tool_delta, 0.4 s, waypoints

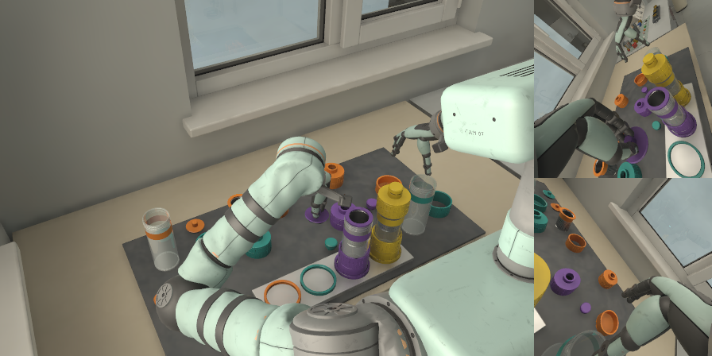R 309 686 854, 1 100 0, -61 0 79, 81, tips 13 -8 104, 18 85 105, 4 86 106. L 81 646 662, -1 100 -1, -33 -1 -94, 7, tips 13 -28 105, 18 -48 106, 4 -47 105. Base. Camera 886, -2 65 76, 100 3 0

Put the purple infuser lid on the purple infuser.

R500500500500500500500t500500501i500501500m500500500 L561443515501501497493t501490497i499507497m500503499 B500500500
